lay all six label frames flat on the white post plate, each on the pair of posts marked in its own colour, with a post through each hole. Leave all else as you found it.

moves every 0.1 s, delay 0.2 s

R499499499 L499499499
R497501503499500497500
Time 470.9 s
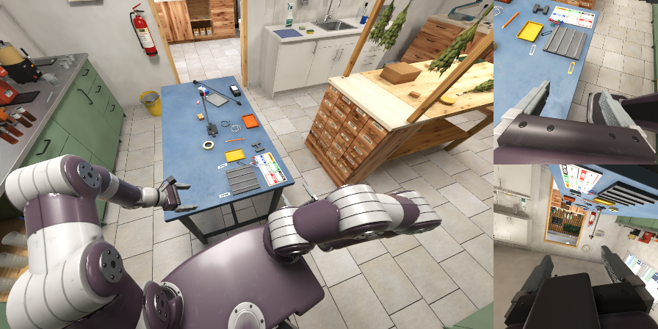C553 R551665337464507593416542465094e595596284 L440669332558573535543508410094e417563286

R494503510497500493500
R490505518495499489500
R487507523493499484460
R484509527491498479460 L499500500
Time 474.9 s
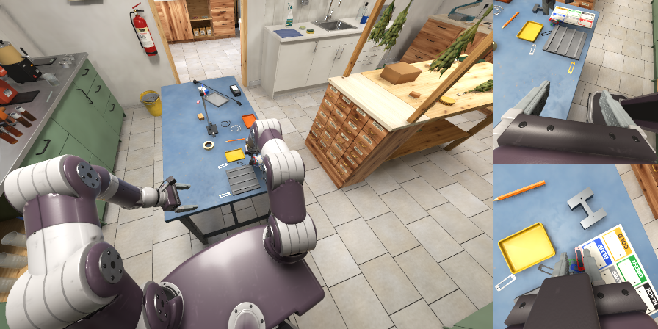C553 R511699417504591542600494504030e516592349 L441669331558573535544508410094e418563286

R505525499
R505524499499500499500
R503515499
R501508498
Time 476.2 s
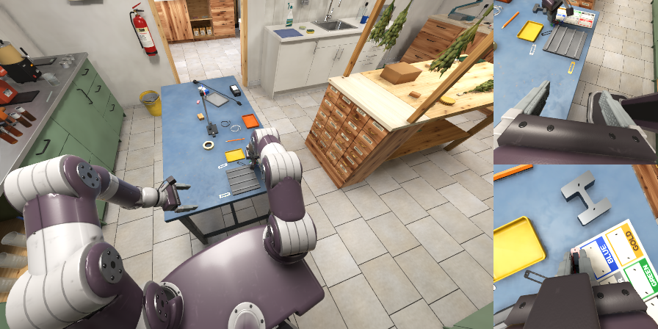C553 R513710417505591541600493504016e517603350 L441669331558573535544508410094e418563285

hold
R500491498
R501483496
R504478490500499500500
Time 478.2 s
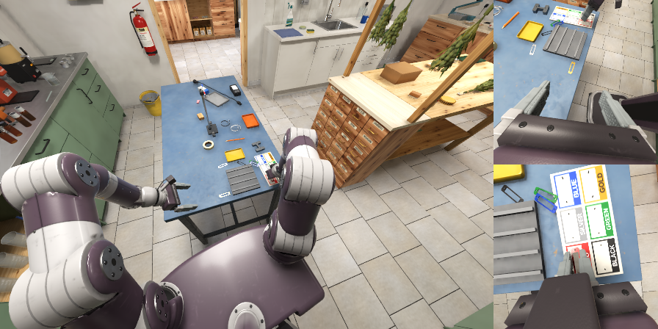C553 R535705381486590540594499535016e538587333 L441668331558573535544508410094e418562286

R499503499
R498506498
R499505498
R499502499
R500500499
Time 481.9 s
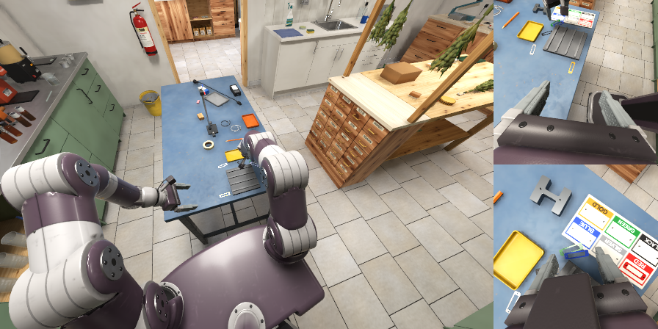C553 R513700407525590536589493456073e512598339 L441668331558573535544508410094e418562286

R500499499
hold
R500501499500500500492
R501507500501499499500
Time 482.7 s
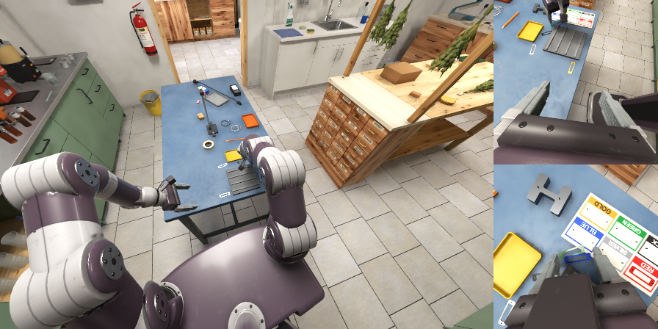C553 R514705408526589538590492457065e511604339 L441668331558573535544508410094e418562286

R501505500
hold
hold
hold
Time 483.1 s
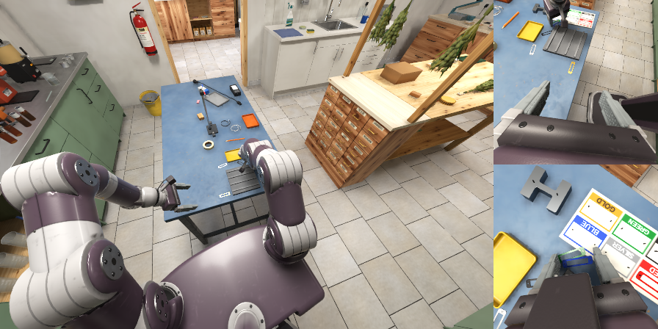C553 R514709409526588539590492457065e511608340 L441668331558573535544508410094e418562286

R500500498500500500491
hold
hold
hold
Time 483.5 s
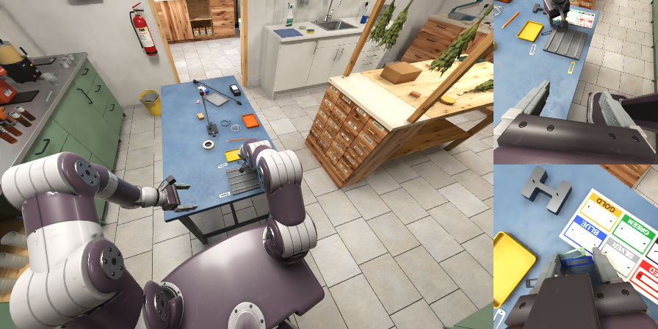C553 R514709409527588539590492457059e511608340 L441668331558573535544508410094e418562286

hold
R500500499500500500496
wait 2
R501493499
R501486500500501502500
R503480502499505508500
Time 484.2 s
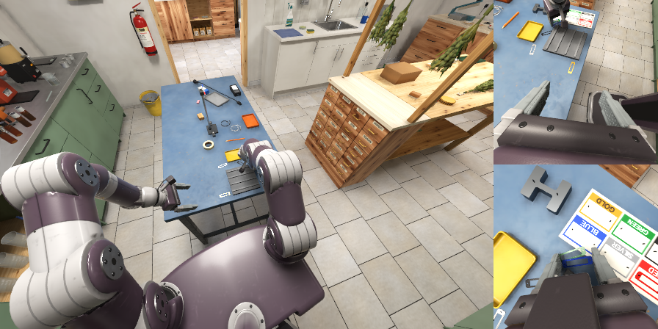C553 R514709409527588539590492457059e511608340 L441668331558573535544508410094e418562286

R506477504498511514500
R509480506496518517500
R512485507495524518500
R515490509494526514500
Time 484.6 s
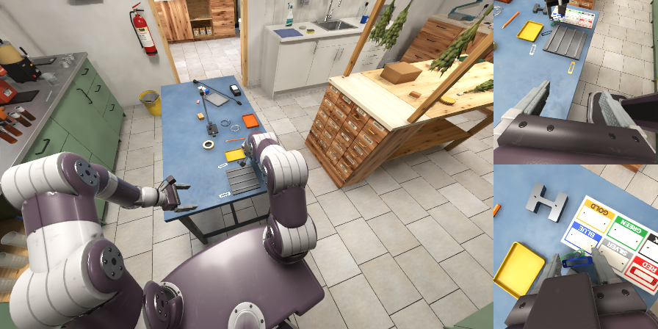C553 R516701410518592535584504446059e514600341 L441668331558573535543508410094e418562286

R516495509493527509500
R516504507493527504500
R514511505493524499500
R509514503495517498500
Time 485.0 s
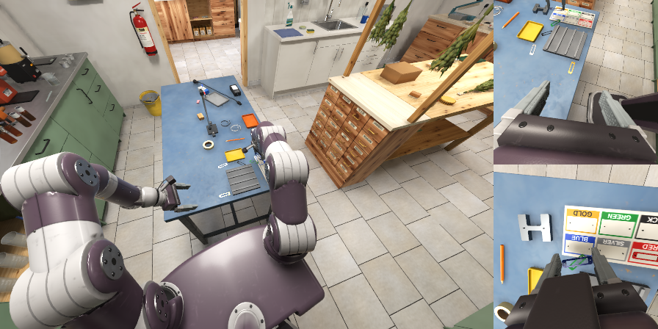C553 R522698414512597520555510417059e521598347 L441668331558573535544508410094e418562286

R503513501498509499500
R501510499
R500507499
R500503498
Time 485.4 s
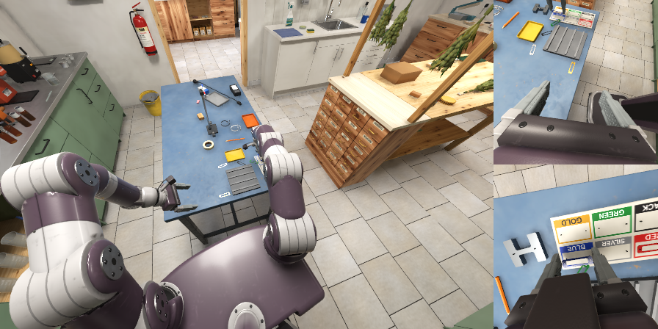C553 R525704415517598510535503406059e521609351 L441668331558573535544508410094e418562286

hold
R500499499500501500500
hold
hold
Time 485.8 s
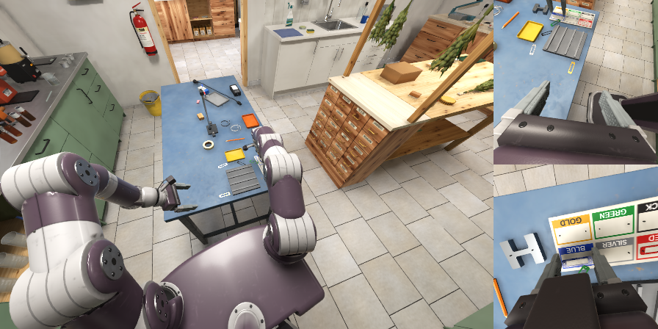C553 R525706415517598510535504406059e521611352 L441668331558573535544508410094e418562286

R499502499
R499504499501500501500
R499504499
hold
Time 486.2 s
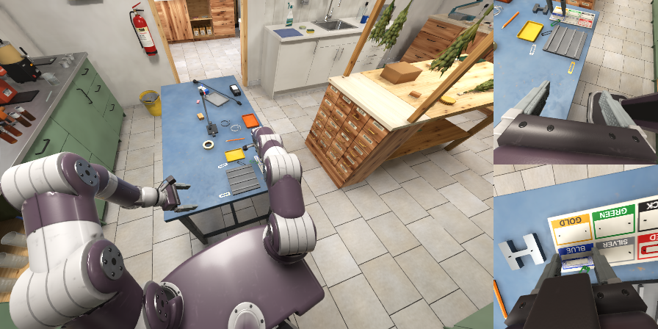C553 R525707415517598510534504406059e521612352 L441668331558573535544508410094e418562286

R500500498
hold
hold
hold
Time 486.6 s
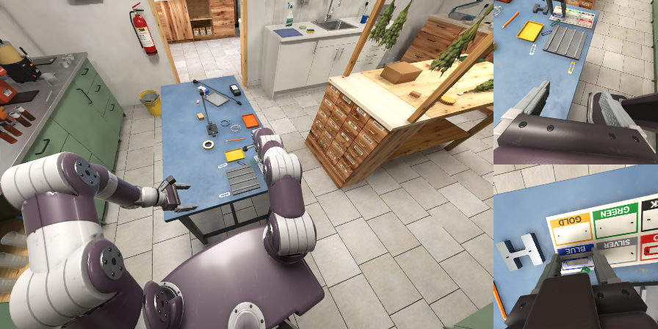C553 R525708415516598510534505406059e521612352 L441668331558573535544508410094e418562286

R500499499
R500500500
R500501499
R499501499
R499501499
hold
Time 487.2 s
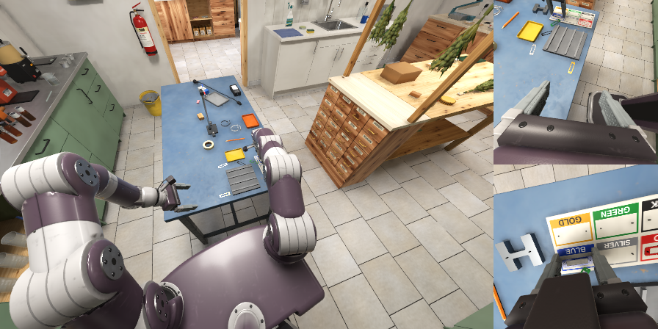C553 R525708415516598510534504406059e521613352 L441668331558573535544508410094e418562286

hold
R500499499500500500510
R500499499500500500506
hold
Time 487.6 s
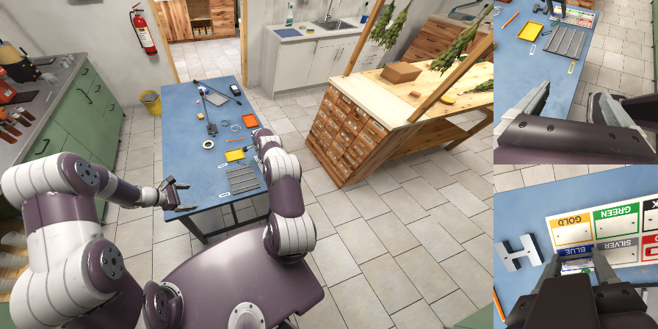C553 R525709415516598510534504406062e521613352 L441668331558573535544508410094e417562286

hold
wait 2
R500492499
R499485499
R497479498502505504500
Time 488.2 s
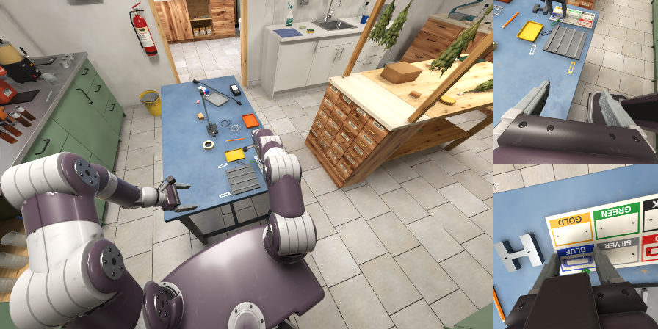C553 R525709415516598510534504406065e521613352 L441668331558573535544508410094e418562286

R493475497504511509465
R487476495505517513500
R480481493504521517500
R475490492502523519500
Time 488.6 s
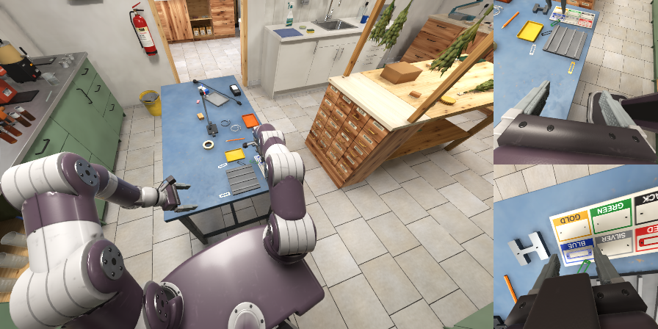C553 R524701415511599513526509404057e522605351 L441668331558573535543508410094e418562286

R474498491499523518500
R478505492498519515500
R484510494497513512500
R492511496498508508500
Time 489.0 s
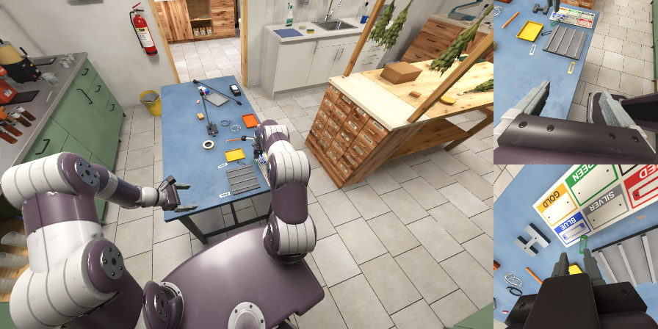C553 R514696412490598516490515402030e523597348 L441668331558573535543508410094e418562286

R497509498499505505500
R499505498
hold
hold
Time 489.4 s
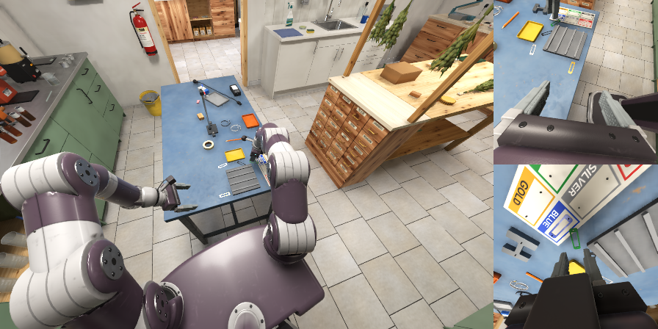C553 R509701411480597515474510404030e524601348 L441668331558573535544508410094e418562286

R499508499499500500492
R499517500498500499500
R500518500
R501513500
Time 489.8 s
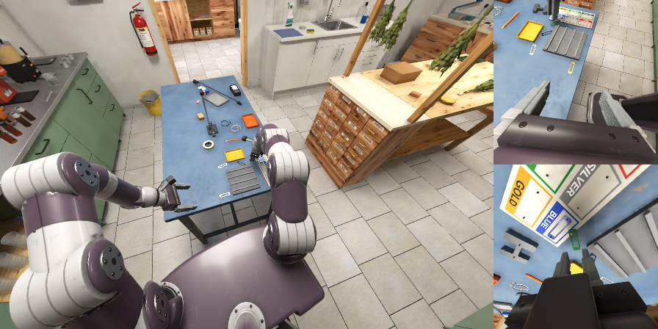C553 R509703411480597515473509404022e524603349 L441668331558573535544508410094e418562286

R501508499
R501503499
R500501498
hold
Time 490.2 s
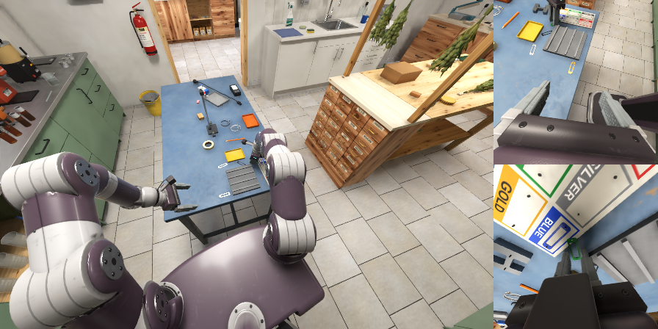C553 R509710411481597513473508404022e524609350 L441668331558573535544508410094e418562286

R500499499
hold
R500499499500500500491
hold
hold
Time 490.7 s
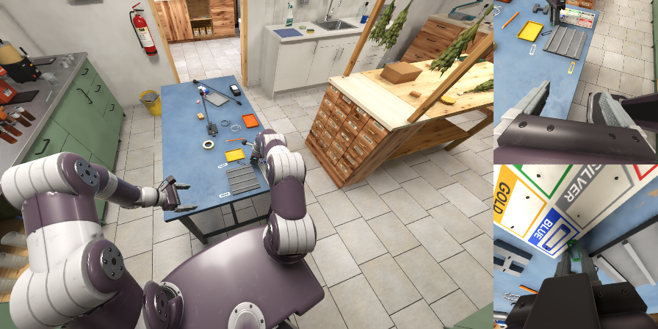C553 R510710411481597513473508404022e524610350 L441668331558573535544508410094e418562286

hold
R500498499500500500496
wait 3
R500492498
R501485497
R507480496501504500500
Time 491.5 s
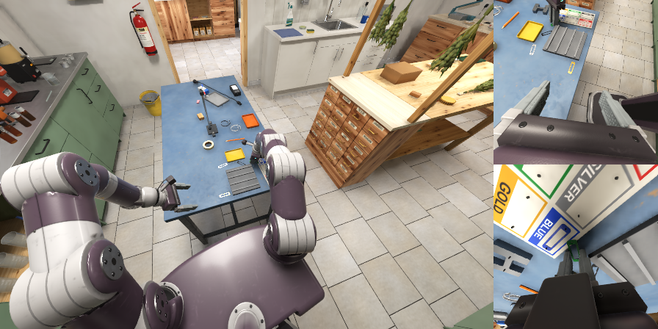C553 R509710411481597513473508404016e524610350 L441668331558573535544508410094e418562286

R514478494502510499500
R523479494503518499500
R531483493504526500500e511477488
R534488492504530502500e513483486
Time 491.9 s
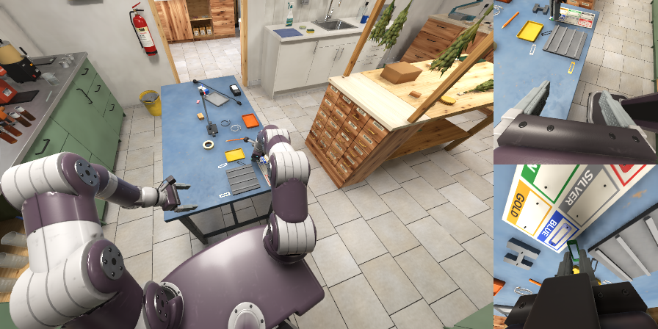C553 R513703410482597517466510406016e525601348 L441668331558573535543508410094e418562286

R533493492504530504500
R533497492503530506500
R533500491501530508500
R530505492500525508500
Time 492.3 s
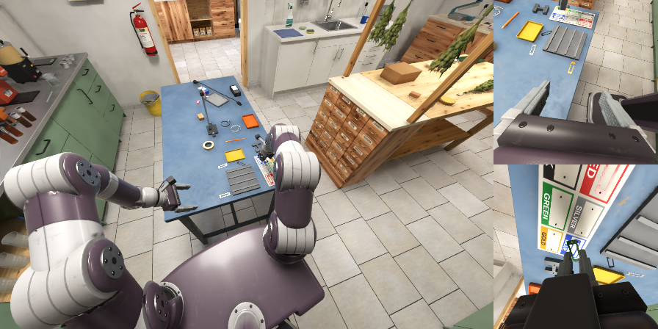C553 R527698407489595529430513429016e531593342 L441669331558573535543508410094e417562287

R524510493500519507500
R515513495500513504500
R507513497500507502500
R502511498
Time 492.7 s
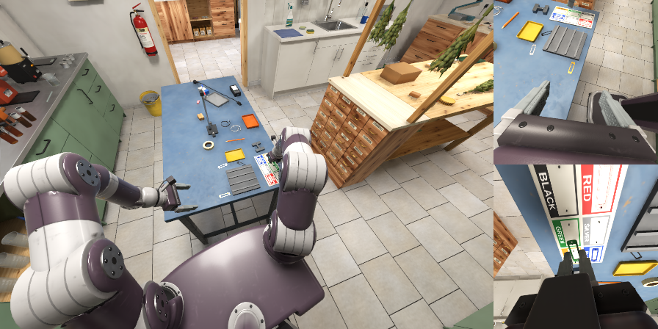C553 R539701404489594534408504461016e538594340 L440669331558573535543508410094e417562287

R500507499
hold
hold
R500499498
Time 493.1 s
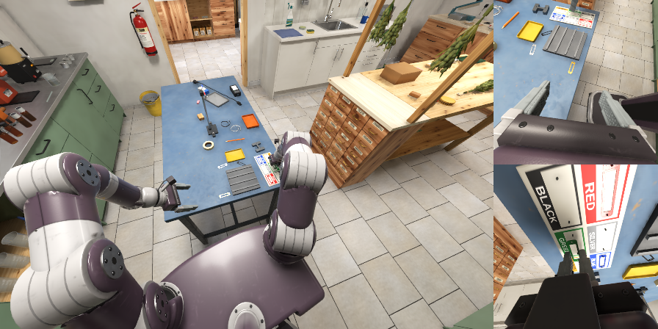C553 R541706404490593534406502467016e540598340 L440669331558573535544508410094e417562287

hold
hold
R499503499498500500500
R498508498497500500500
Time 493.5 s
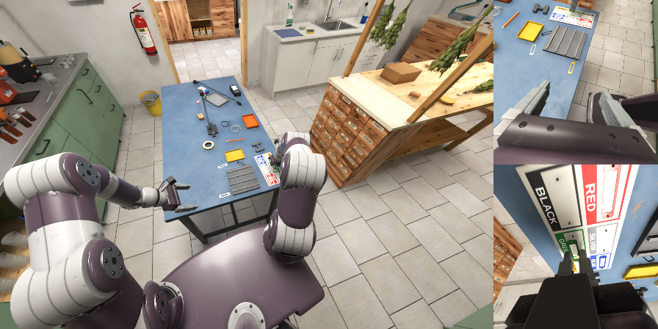C553 R541706403490593534406502467016e540598340 L440669331558573535544508410094e417562287

R498506499
R499502499
hold
hold
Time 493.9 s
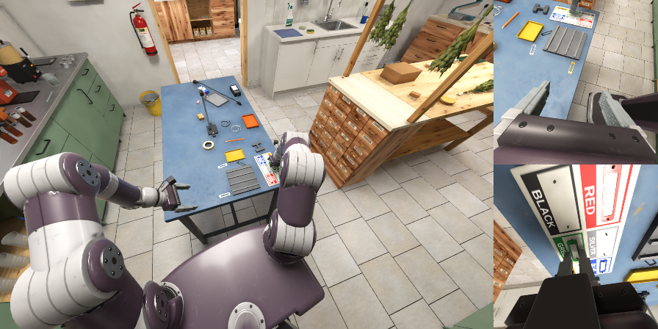C553 R541709403490594531406501467016e539600342 L440669331558573535544508410094e417562287

hold
hold
R500500499
hold
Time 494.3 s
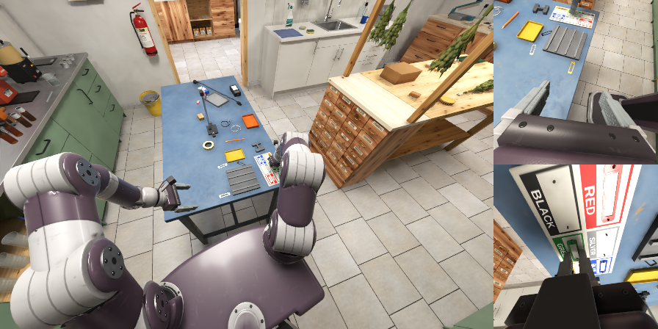C553 R541709403490594532406501467016e539600342 L440669331558573535544508410094e417562287

R499500499
R499500499500500499500
hold
hold
